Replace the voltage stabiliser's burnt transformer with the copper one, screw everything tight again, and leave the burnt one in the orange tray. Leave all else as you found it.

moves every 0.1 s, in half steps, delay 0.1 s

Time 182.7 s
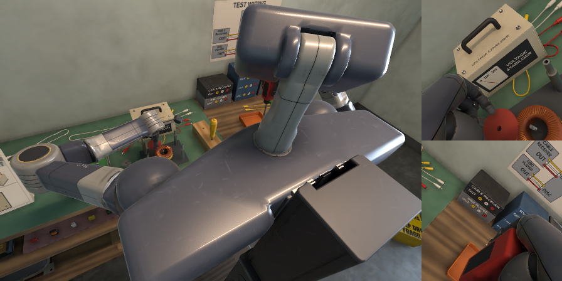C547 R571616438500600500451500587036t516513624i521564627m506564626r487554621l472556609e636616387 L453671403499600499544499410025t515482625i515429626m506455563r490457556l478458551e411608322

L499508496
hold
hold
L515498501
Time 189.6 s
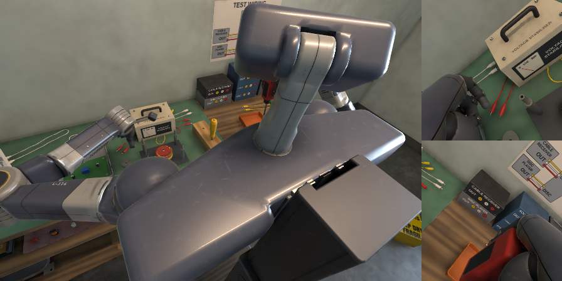C547 R571616437500600500451500587036t516513624i520565627m504564626r487554621l472556609e636616387 L428658392500600500544500410025t516481615i516427609m506457573r490460565l479461559e407601296

L435548470t500505495i499493500m500500501r500500501e506524450
L460578484t500503496e505544476
L484592493t500503498e505554497
L495588497500500502500e507556503
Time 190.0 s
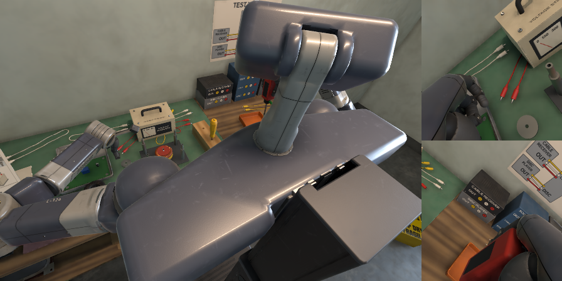C547 R571617437500600500451500587036t516513624i520565627m504564626r487554621l472556609e636616387 L418674388501600500543500410032t516486609i515420610m506457574r490460566l479461559e408609289

L502570498e507544505
L504550497
L502526498
hold
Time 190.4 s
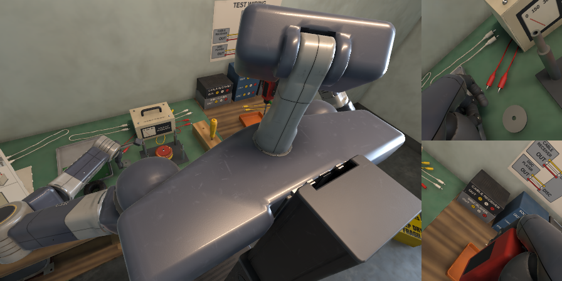C547 R571616437500600500451500587036t516513624i520565627m504564626r487554621l472556609e636616387 L418685388500600500543500410033t516486609i515420609m506457574r490460566l479461559e409616289

hold
hold
L504516509
L506534521
L506540519
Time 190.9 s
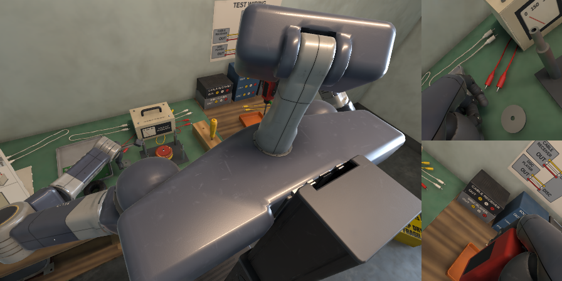C547 R571616437500600500451500587036t516513624i520565627m504564626r487554621l472556609e636616387 L418687389500600500543500410033t516486609i515420609m506457574r490460566l479461559e409617290

L504538511
L503530504
L502522500
L500512498
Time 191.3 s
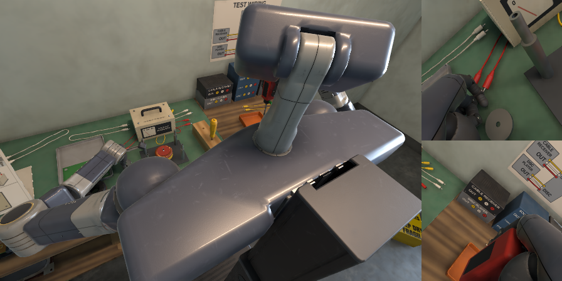C547 R571616438500600500451500587036t516513624i520565627m504564626r487554621l472556609e636616387 L419695392500600500543500410033t516486609i515420609m506457574r490460566l479461559e411623294

hold
hold
hold
L500500498t501495497i501505498
L500502498e497494505
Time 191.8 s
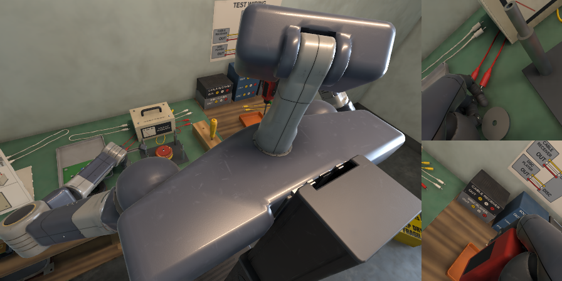C547 R571616437500600500451500587036t516513624i520565627m504564626r487554621l472556609e636616387 L419697392500600500543500410031t516485608i516421609m506457574r490460566l479461559e411625294

Lt500496498e497494507
L500500498t500495500i500505500
Lt500496500i500505500
Li501505500
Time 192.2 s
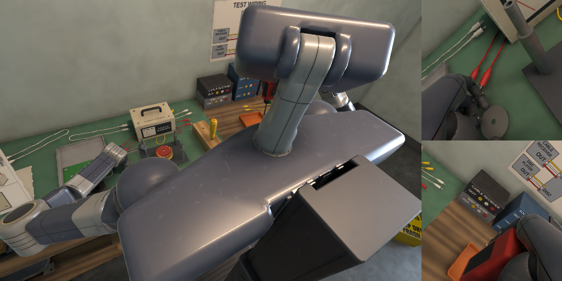C547 R571616437500600500451500587036t516513624i520565627m504564626r487554621l472556609e636616387 L419697392500600500543500410023t516480607i516427608m506457574r490460566l479461559e411624294

Lt500500499i500502499
Lt500495498i501507497m500500498r500500498l500500498
Lt501489497i502511496m500500497r500500497
L502500498t501488497i502512496m500500497r500500497l501500497
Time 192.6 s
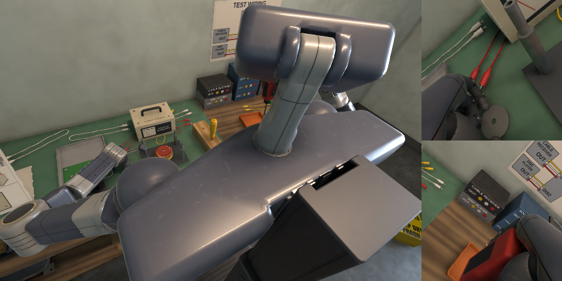C547 R571616437500600500451500587036t516513624i520565627m504564626r487554621l472556609e636616387 L419697392500600500543500410023t516480606i517428607m506457573r490460565l479461558e411624294

Lt501487496i502513495m500500497r500500497
Lt501486496m500500497r500500497l501500497
Lm500500497r500500497
Lm500500497r500500497l500500498
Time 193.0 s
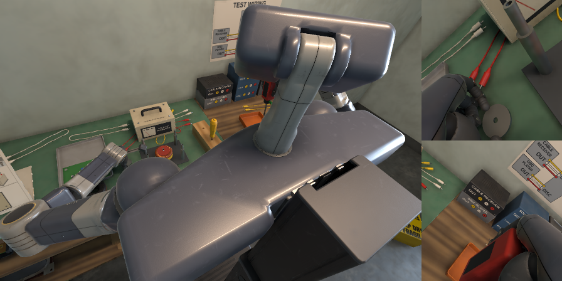C547 R571616437500600500451500587036t516513624i520565627m504564626r487554621l472556609e636616387 L419697392500600500543500410022t516479607i517429607m506456568r490460561l480461555e411624294

Lm500500497r500500497l500500498
Lm500500497
L500498498
L500488498m500499498r499499499l500499499
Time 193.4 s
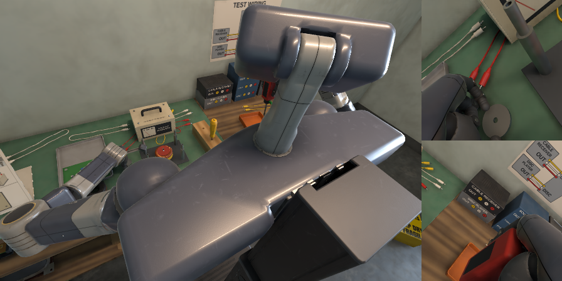C547 R571616437500600500451500587036t516513624i520565627m504564626r487554621l472556609e636616387 L419697392500600500543500410022t516479607i517429607m506456565r491460558l479461553e411624294

L500474498
L500458498
L500446498t502486495m500499499r500499499l500499499
L500430498e488454500
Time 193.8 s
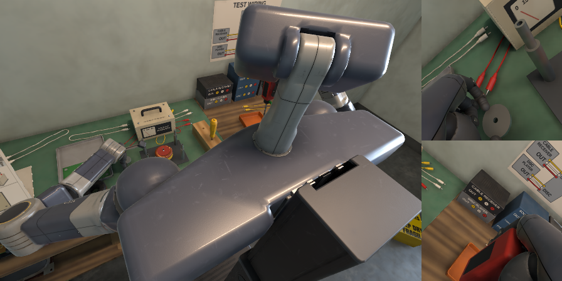C547 R571616437500600500451500587036t516513624i520565627m504564626r487554621l472556609e636616387 L419691392500600500543500410022t516479607i517429607m506455564r490459557l479460552e410621294

L502418498
L504408499r500498499l500499499
L511404502e491442508
L526412507
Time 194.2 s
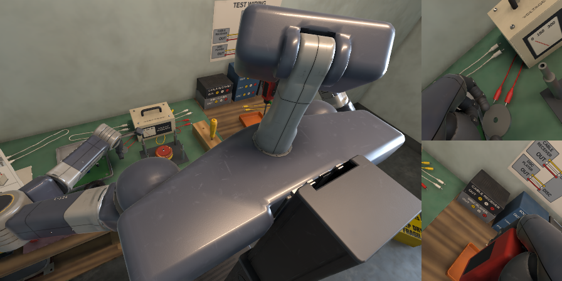C547 R571616437500600500451500587036t516513624i520565627m504564626r487554621l472556609e636616387 L420672392500600500543500410022t516479607i517429608m506455563r490458556l478458551e408611293

L541426512
L559444519
L574462524e500478559
L585486528e505488575
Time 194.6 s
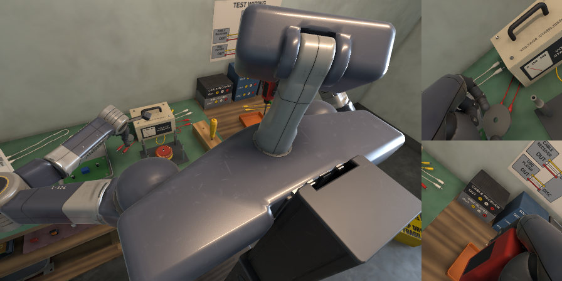C547 R571616437500600500451500587036t516513624i520565627m504564626r487554621l472556609e636616387 L431658396500600500543500410022t516479607i517429608m506455563r490457556l478458551e407602299

L587508527e510502580
L578530523
L563544520
L546558513
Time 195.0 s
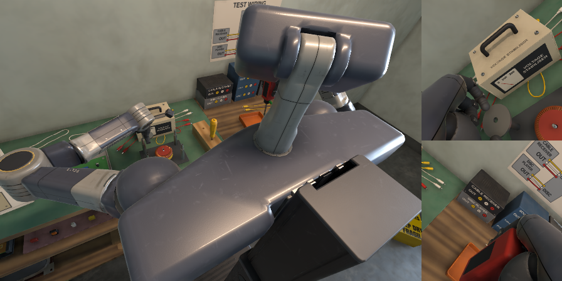C547 R571616438500600500451500587036t516513624i520565627m504564626r487554621l472556609e636616387 L448661402500600500543500410022t516479607i517429608m506455563r490457556l478458551e409602315

L530564506e512536528
L515558501e509530514
L504548499500500500500e505526505
L500534498
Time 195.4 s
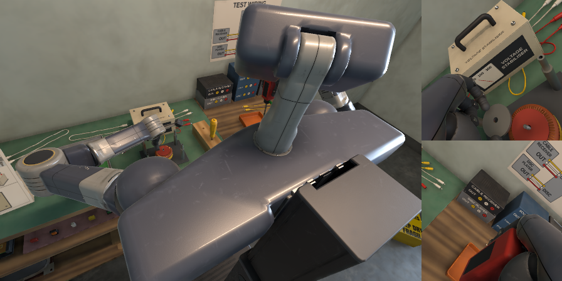C547 R571616437500600500451500587036t516513624i520565627m504564626r487554621l472556609e636616387 L454675404500600500543500410022t516479607i517429608m506455563r490457556l478458551e412612322

L499520496
L500508498
L500502498
hold
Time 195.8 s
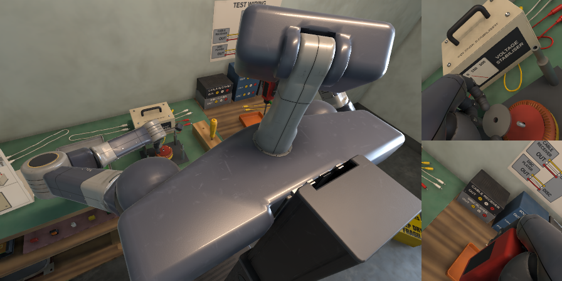C547 R571616437500600500451500587036t516513624i520565627m504564626r487554621l472556609e636616387 L454678404500600500543500410022t516479607i517429608m506455563r490457556l478458551e412614322

hold
L517502494
Rt500536490i500478492m501487495 L533506493502500500500
L530510496
L518510496
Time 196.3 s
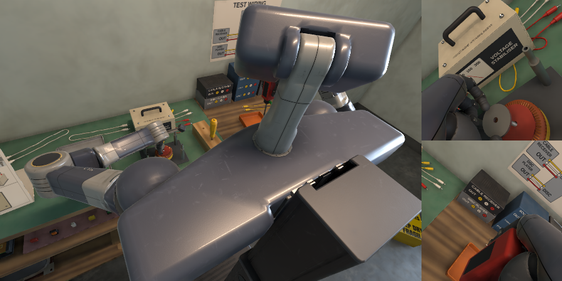C547 R571616437500600500451500587036t515514624i522564627m504564627r487554621l472556609e636616387 L458680403500600500543500410022t516479607i517429608m506455563r490457556l478458551e414616325

L509506496
hold
hold
hold
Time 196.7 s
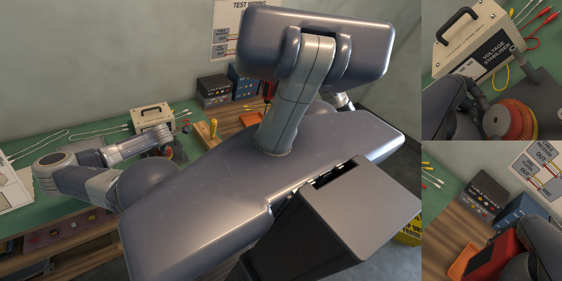C547 R571616437500600500451500587036t513514624i523564627m505565627r487554621l472556609e636616387 L460681403500600501543500410022t516479607i517429608m506455563r490457556l478458551e414617325

Rt504535490 L498500498
L498504498
L498510498
Rt505536491 L500510498
L500510498e500500502
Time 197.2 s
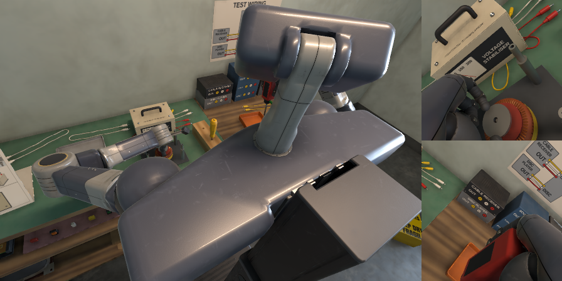C547 R571616437500600500451500587036t513514624i523564627m505565627r487554621l472556609e636616387 L460682403500600500543500410022t516479607i517429608m506455563r490457556l478458551e414618325

L500510498
L500510498
Rt505536490 L500508498
L500504498
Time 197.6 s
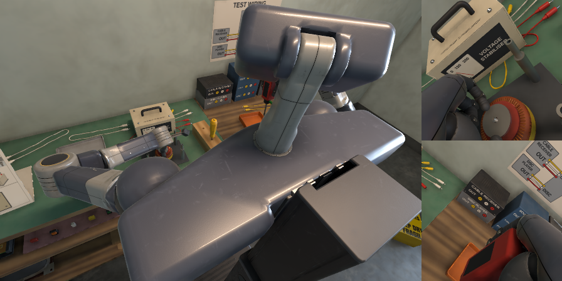C547 R571616437500600500451500587036t514514624i523564627m505565627r487554621l472556609e636616387 L460685403500600501543500410022t516479607i517429608m506455563r490457556l478458551e415618325

hold
hold
Rt505536490 Lt502488495i502511496
Lt501494498i501505498
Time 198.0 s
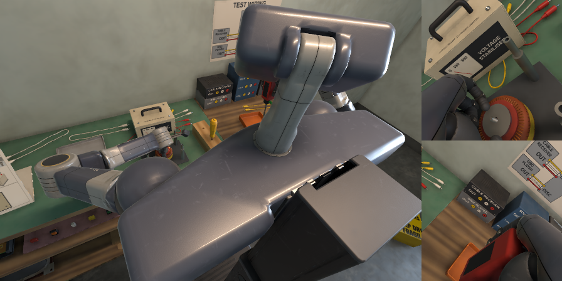C547 R571616437500600500451500587036t515514624i523564627m505565627r487554621l472556609e636616387 L460685403500600501543500410022t516479607i517429608m506455563r490457556l478458551e415619325

Lt500501500i500499500
Lt499502500i500498500
Lt499504500i500497500
Lt499504501i499495500m500501503r500501502l500501501
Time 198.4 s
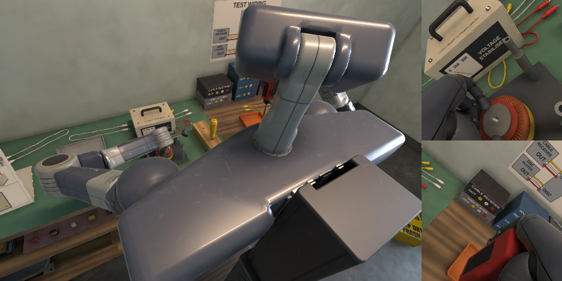C547 R571616437500600500451500587036t516513624i523564627m505564627r487554621l472556609e636616387 L460685403500600501543500410024t516480607i517427608m506455563r490457556l478458551e415619325

Lt500503500m500501506r500503503l501502505
Rt505536490 Lr500502506l500501504
Lm500500506r500501504l501502504
Lm500501505l501501504
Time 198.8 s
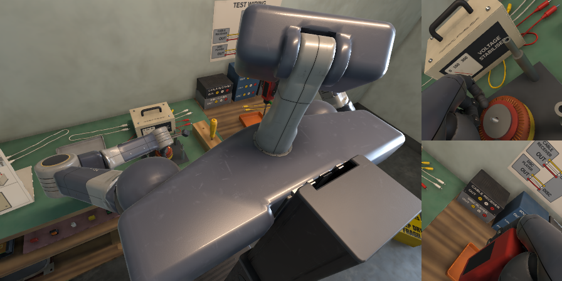C547 R571616437500600500451500587036t516513624i523564627m505564627r487554621l472556609e636616387 L460685403500600501543500410029t516484607i516423608m506456568r490460560l478460554e415619325

Lm500501505r500500502l501501504
Lr500500502
Lr500500502
Lr500500502l500500501
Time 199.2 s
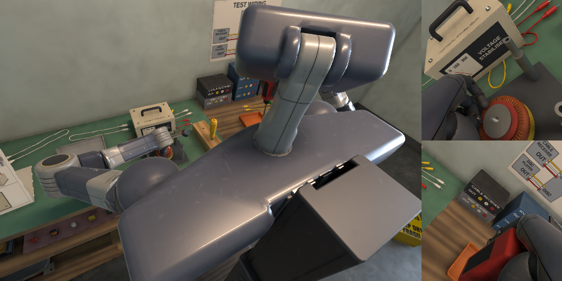C547 R571616437500600500451500587036t517513624i523564627m505564627r487554621l472556609e636616387 L460685403500600501543500410029t516484607i516423608m506457574r490460564l479461559e415619325

L499486496r500500502
L499466496
L500458498
L500464498e497478505
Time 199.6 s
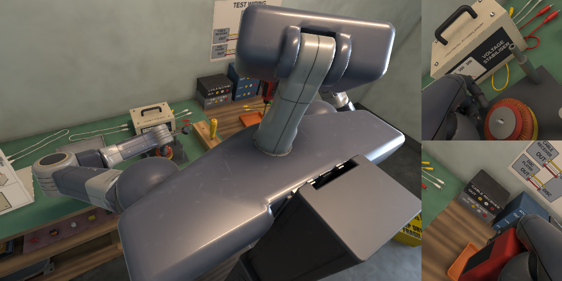C547 R571616437500600500451500587036t517513624i523564627m505564627r487554621l472556609e636616387 L460681403500600501543500410029t516484607i516423608m506457574r490460565l479461560e414617325

L500478498e499482506
L500490498
hold
hold
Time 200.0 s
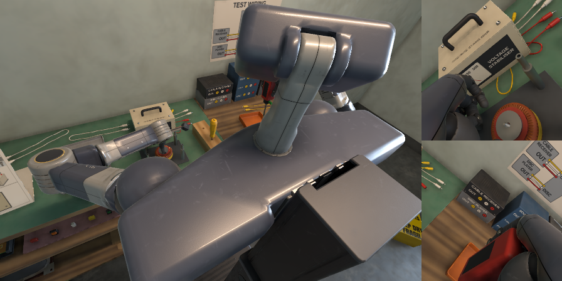C547 R571616437500600500451500587036t517513624i523564627m505564627r487554621l472556609e636616387 L460677403500600501543500410029t516484607i516423608m506457574r490460566l479461560e414614326

hold
Lt500501502i499498503
Lt502506510i499491512
Lt501515516i498481516
Lt498523513i500477511
Lt498520506i501486504
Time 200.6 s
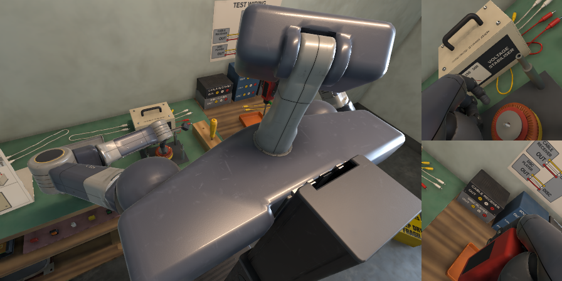C547 R571616437500600500451500587036t517513624i523564627m505564627r487554621l472556609e636616387 L460677403500600501543500410055t517499623i514402624m506457574r490460566l479461560e414614326

Lt500512501i501492500
Lt500506499
hold
Lt499496501i500502501
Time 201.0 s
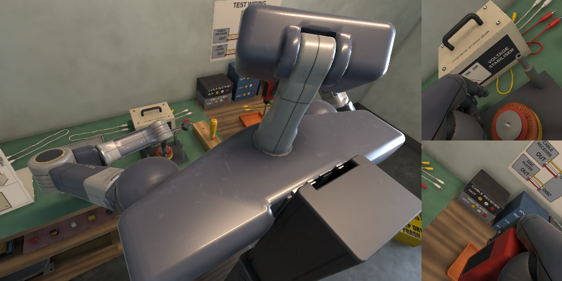C547 R571616437500600500451500587036t517513624i523564627m505564627r487554621l472556609e636616387 L460677403500600501543500410071t516512623i515396624m506457574r490460566l479461560e414614326

L499474496t499486501i500509501
L499438496t499484501i500512501
L489418486500496500500t500488500i500513500e490456492
L474418471500490500500t500489500i500512500e485452475
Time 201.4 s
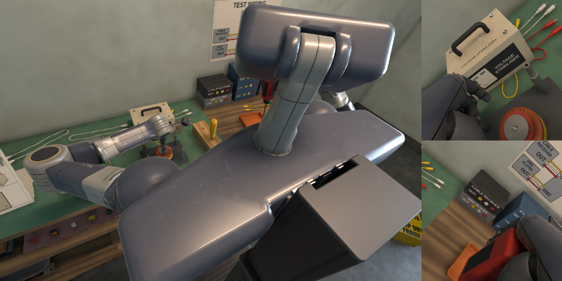C547 R571616438500600500451500587036t517513624i523564627m505564627r487554621l472556609e636616387 L460668403500600501544501410051t515497624i515407625m506457574r490460566l479461560e413611325

L453442448500482500500t500486500i500512500e479468447
L435474430500474498500t500486500i500512500e479482425
L427494421500472498500t500499500i500504500
L425500419498472500500t501488498i501513498m500500498r500500499l500500499
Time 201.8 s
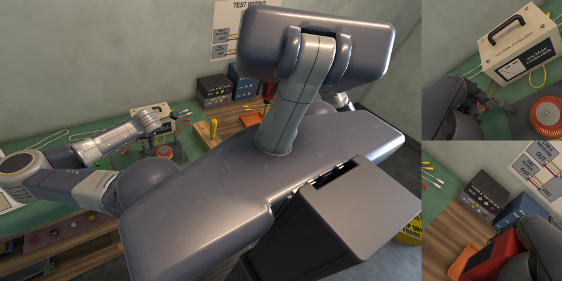C547 R571616437500600500451500587036t517513624i523564627m505564627r487554621l472556609e636616387 L446658389501600501559500420028t515483625i515422625m506457574r490460566l479461560e408604309

L427502419498470500500t500498500i500505500m500499500r500500501l500499500e493498405
L427502421498470500500t500497500r500500501l501500500e499494404
L438526433500474500500t501491499i501510499m499500500r499500500l500500499e506508417
L455560448500482500500t500501500i500499500m500501500l501500500e510526439
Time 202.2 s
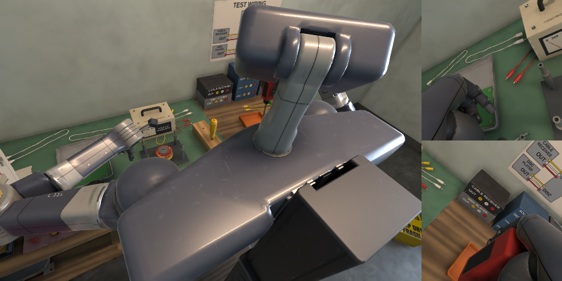C547 R571616437500600500451500587036t517513624i523564627m505564627r487554621l472556609e636616387 L432659374500600501574500433022t515479624i515427625m506456574r490460566l479461559e407603293

L474582471498490500500m500500501r500500501l500500501
L489590488t499505501i499494501m500500501r500500501l500500501
L499580496e507544503
L502562498e505530505
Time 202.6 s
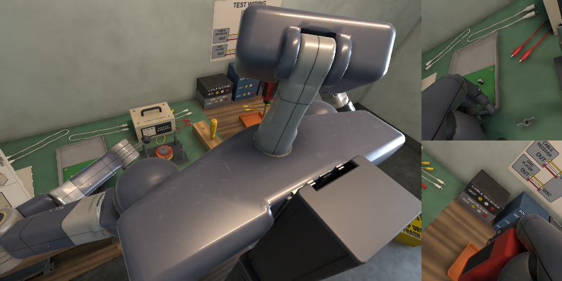C547 R571616437500600500451500587036t517513624i523564627m505564627r487554621l472556609e636616387 L427679369501600500578499438023t515479624i515427626m506456574r490460566l479461560e409614284

L502536500
L502512498
hold
hold
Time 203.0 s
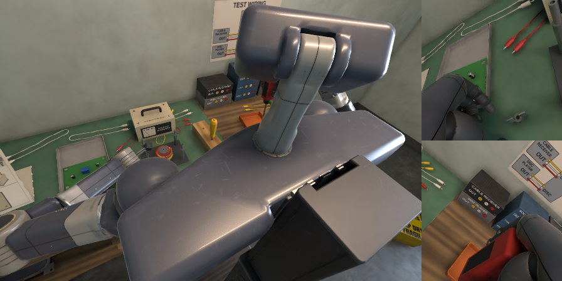C547 R571616437500600500451500587036t517513624i523564627m505564627r487554621l472556609e636616387 L427684369501600500578499438023t515479625i515427626m506457574r490460566l478461560e410616285

L498506509500508502500t500497500i500502500
L497516517500516502500t500494500i500506500
L497524515502514500500t500494500
Rt502536491i497477492m500487494 L498528509502510500500i500506500
